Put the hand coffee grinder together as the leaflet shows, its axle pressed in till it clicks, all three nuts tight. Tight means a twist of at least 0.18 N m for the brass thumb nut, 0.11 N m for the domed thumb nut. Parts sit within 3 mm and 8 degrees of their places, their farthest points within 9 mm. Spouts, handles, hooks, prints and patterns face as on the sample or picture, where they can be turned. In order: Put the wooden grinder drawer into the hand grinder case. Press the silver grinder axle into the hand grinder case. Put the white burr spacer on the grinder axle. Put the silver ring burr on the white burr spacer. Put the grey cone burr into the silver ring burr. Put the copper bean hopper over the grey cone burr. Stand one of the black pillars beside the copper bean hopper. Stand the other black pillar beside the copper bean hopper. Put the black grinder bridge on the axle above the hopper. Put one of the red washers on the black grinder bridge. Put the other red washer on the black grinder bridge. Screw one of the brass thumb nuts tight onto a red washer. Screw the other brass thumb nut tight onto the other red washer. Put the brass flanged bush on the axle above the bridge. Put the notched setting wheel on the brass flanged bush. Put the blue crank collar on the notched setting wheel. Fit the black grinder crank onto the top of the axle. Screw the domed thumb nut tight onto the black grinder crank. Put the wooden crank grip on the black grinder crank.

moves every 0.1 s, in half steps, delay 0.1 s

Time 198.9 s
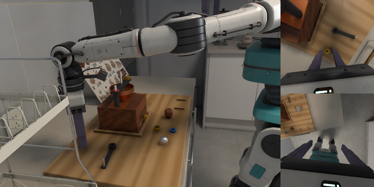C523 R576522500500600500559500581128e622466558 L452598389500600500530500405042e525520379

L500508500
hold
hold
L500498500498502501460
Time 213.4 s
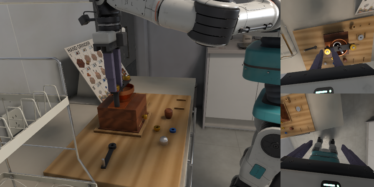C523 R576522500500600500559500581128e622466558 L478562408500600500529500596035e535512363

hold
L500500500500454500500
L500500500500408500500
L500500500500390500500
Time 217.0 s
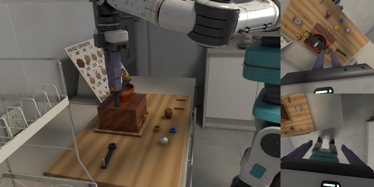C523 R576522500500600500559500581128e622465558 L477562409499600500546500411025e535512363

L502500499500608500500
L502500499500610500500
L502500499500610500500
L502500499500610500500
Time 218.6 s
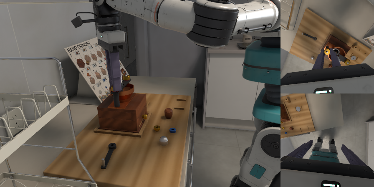C523 R576522500500600500559500581128e622465558 L478562409501600500470500595025e535512364

L499502498500594500500
L499502498500518500500
L499500498500436500500e502494496
Re497504502 L500500500500398500500
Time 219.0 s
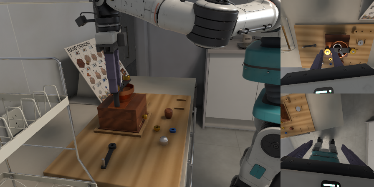C523 R576522500500600500559500581128e622465558 L478563408501600500505500600035e535513364

L501500502500390500500
L501500502500390500500
Re502498499 L498498501500390500500e503492498
L500500500500390500500
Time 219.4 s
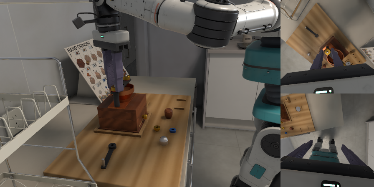C523 R576522500500600500559500581128e622466558 L478562409501600500430500571035e535513364

L500498500500390500500
L500500500500392500500
L500502500500392500500
L500500500500390500500
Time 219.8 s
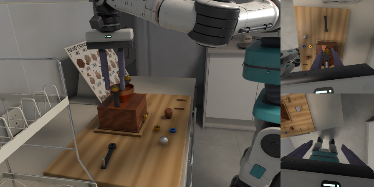C523 R576522500500600500559500581128e622466558 L478562409500600501400500497035e535512363

L500500500500390500500
L500500500500390500500
L499500498500392500500
L499500498500392500500
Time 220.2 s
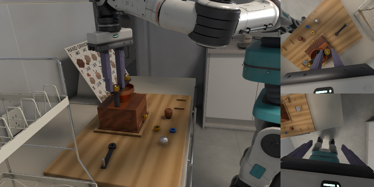C523 R576522500500600500559500581128e622466558 L478562409499600501435500424035e536512363

L500500500500390500500
L501500502502390499500
L501500502502390499500e500496500
L500500500500390500500
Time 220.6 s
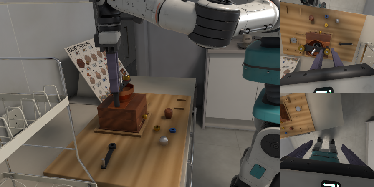C523 R576522500500600500559500581128e622466558 L478562409499600500512500401035e536513363

L500500500500392500500
L500500500500392500500
L500500500500390500500
L500500500500390500500
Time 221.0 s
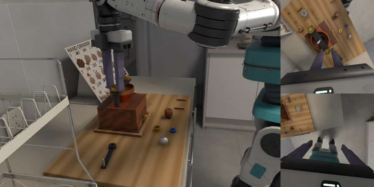C523 R576522500500600500559500581128e622465559 L478562409499600499581500441035e535512363

L500500500500392500465
L500500500500392500500
Re502500499 L500500500500398500500e502494499
L500500500501436502500
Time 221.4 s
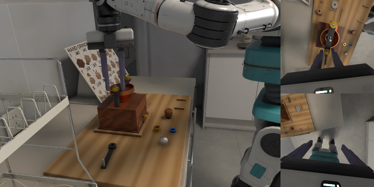C523 R576522500500600500559500581128e622465559 L478562409500600499598500519031e535513364

L500500500501476502500
L500500500500496500500
hold
hold
hold
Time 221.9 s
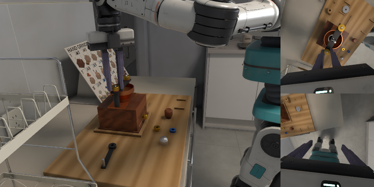C523 R576522500500600500559500581128e622465558 L478562409500600499593500538025e535512364

L500500500500546500500
L500500500500592500500
L500500500500608500500
L500500500500610500500
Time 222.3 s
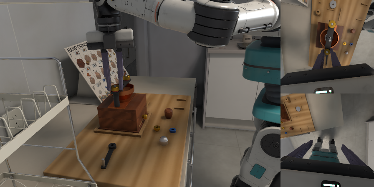C523 R576522500500600500559500581128e622465558 L478562409500600499600500494025e535512364

L500500500500610500500
L500500500500610500500
L500500500500610500500
L500500500500608500500
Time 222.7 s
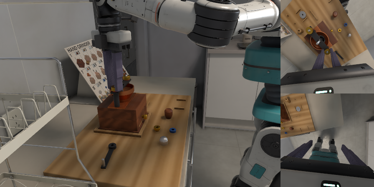C523 R576522500500600500559500581128e622465558 L478563409499600500563500422025e535513363

L500500500500608500500
L502500499500610500500
Re502500499 L502500499500610500500e503494498
L502500499500610500500
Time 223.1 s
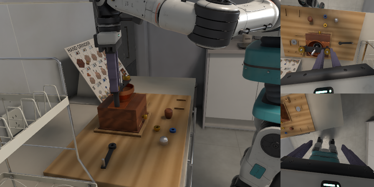C523 R576522500500600500559500581128e622465558 L478563409499600500486500401025e535513363

L502500499500608500500
L502500499500608500500
L502500499500610500500
L502500499500610500500
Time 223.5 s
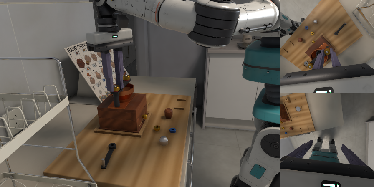C523 R576522500500600500559500581128e622465558 L478563409500600501418500443025e536512363

L502500499500610500500
L501500497500610500500
L501500497500608500500
L501500497500608500500
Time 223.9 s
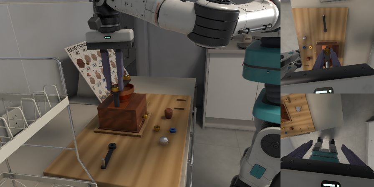C523 R576522500500600500559500581128e622465558 L478563409500600501403500523025e535513363

L501500497500610500500e500494500
Re497506502 L501500497500610500500
Re497510502 L501500497500610500500e500496500
L499500498500608500510
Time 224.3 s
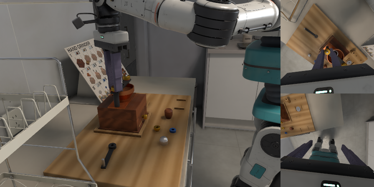C523 R576522500500600500559500581128e622465559 L478563409501600500442500582025e535513364

L499500498500608500500
L499500498500594500500
L499500498500518500500
L500500500500436500500
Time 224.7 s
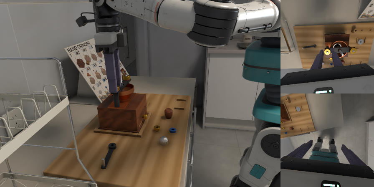C523 R576522500500600500559500581128e622466559 L478563408501600500517500598035e535512364

L500500500500398500500
L501500502500392500500
L500500500500390500500
L500500500500390500500
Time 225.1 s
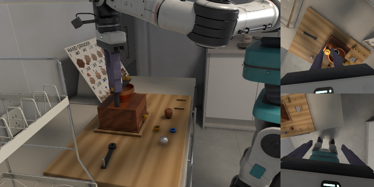C523 R576522500500600500559500581128e622466559 L478563408501600500455500590035e535513364

L500500500500390500500
L500500500500390500500
L500500500500392500500e503494498
L500500500500392500500
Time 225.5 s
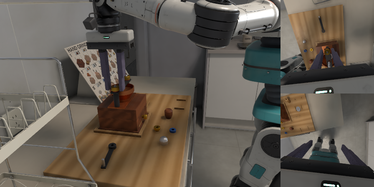C523 R576522500500600500559500581128e622466559 L478563408500600501401500517035e535513363

L500500500500390500500
L500502500500390500500
L500500500500390500500
L500500500500390500500
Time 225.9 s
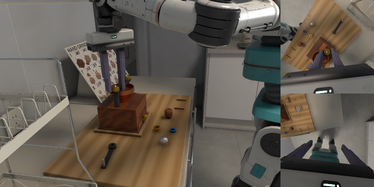C523 R576522500500600500559500581128e622466559 L478563408499600500421500439035e536512363

L500500500502392499500
L500500500502392499500
L500500500500390500500
L500500500500390500500
